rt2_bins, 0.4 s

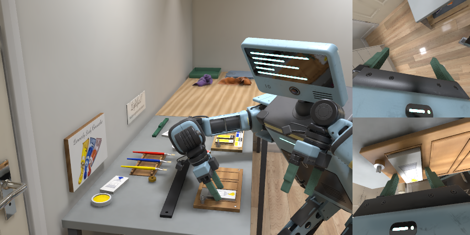R 486 -48 33, -38 32 -87, -64 -77 0, 70. L 448 257 174, 40 1 -92, -90 -17 -40, 110. Base. Camera 1125 873 644, -44 -85 -30, -88 47 -1

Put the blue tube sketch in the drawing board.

0 153 106 165 109 106 92 86 128 128 128 128 128 128 0 128 128 128
